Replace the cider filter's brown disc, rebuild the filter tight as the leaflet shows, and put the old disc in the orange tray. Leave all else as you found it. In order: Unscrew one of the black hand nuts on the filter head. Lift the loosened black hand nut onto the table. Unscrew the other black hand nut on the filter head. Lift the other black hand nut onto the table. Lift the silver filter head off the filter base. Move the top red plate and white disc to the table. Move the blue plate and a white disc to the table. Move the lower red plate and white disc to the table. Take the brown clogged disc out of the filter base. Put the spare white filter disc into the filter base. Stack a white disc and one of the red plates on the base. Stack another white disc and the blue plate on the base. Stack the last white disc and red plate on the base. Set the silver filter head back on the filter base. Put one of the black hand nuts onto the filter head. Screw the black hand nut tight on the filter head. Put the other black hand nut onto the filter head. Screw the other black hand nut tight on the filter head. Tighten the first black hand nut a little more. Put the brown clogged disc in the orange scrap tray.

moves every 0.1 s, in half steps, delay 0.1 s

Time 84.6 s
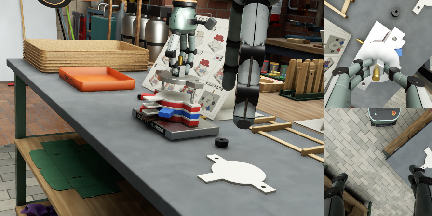C516 R522524352500600500515500599126t500425646i512574647m488574647e447492354 L514544498500600500451500413021t500519644i512480646m488481646e435499504

L499488516500490500500
L502482538500478500500
L504484564500466500500
L505490584500456500500
L498494590500448500500
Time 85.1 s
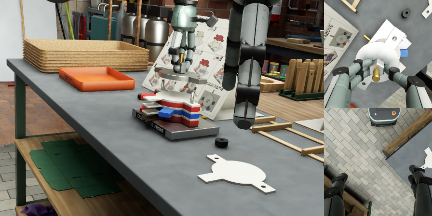C516 R522524352500600500515500599126t500425646i512574647m488574647e447492354 L515543509500600500469499405021t500519644i512480646m488481646e436493510

L488492587502444498500
L460492570502444498500
L431492552502444500500
L420496531502450500500
L423500517500458498500
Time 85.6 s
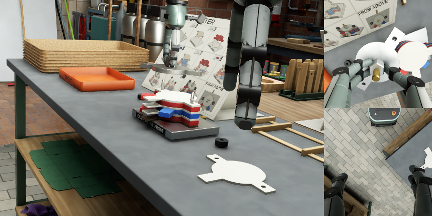C516 R522524352500600500515500599126t500425646i512574647m488574647e447493354 L506544529500600500520500402021t500519644i512480646m488481646e424480526

L429520510500462500500
L443548506500470500500
L458570503498478500500
L472580504500486500500
L482580503500492500500
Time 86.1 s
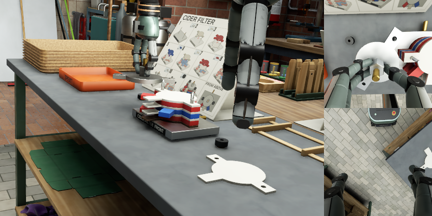C516 R522524352500600500515500599126t500425646i512574647m488574647e447492354 L491558531500600500547500412021t500519644i512480646m488481646e414476529

L490570499500496500500
L494556498t500482492i500516494m500514495
L496532496t500501500i500501500m500501500
L496510496t500501500i500499500m500499500
Lt500502500i500497500m500497500
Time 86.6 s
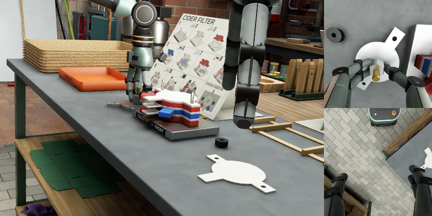C516 R522524352500600500515500599126t500425646i512574647m488574647e447492354 L490574532500600500550500413024t500521645i512479647m488480646e414489522

Lt500502500i500497500m500497500
Lt500507500i500494500m500492500
Lt500507500i500494500m500492500
Li500496500m500495500
hold
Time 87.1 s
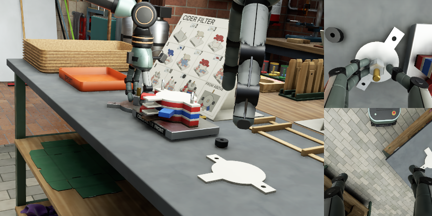C516 R522524352500600500515500599126t500425646i512574647m488574647e447492354 L490574531500600500550500413039t500528645i512472647m488472646e414489522

L498486500
L498466500t500501501
L508440497500504500500t500509501i500492500m500491500
L525414490500512500500t500517500i500483500m500483500
L545406483500520500500t500524500i500476500m500476500
